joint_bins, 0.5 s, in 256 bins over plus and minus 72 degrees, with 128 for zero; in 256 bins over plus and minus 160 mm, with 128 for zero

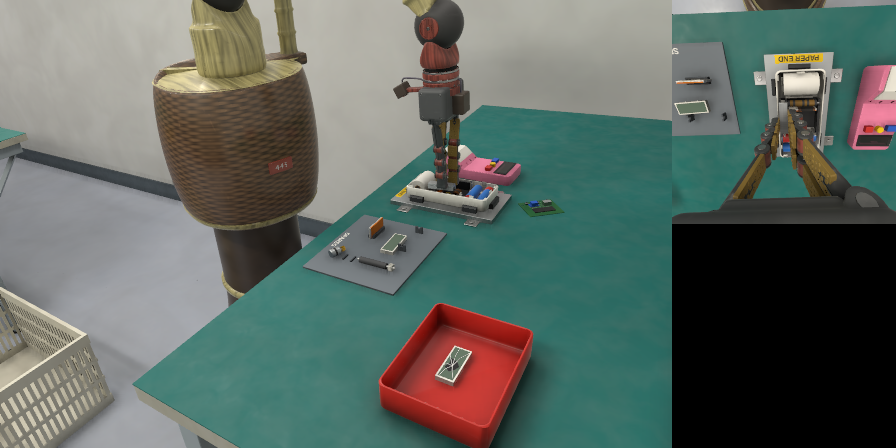R joints -19 16 51 84 0 26 -2, 538 176 67, 5 2 -100, -36 93 0, 12. Torso joints 295. Base. Camera 1178 -499 482, -74 48 -48, 58 81 -9

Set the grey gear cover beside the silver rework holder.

135 135 119 117 128 143 122 16 128 128 128 128
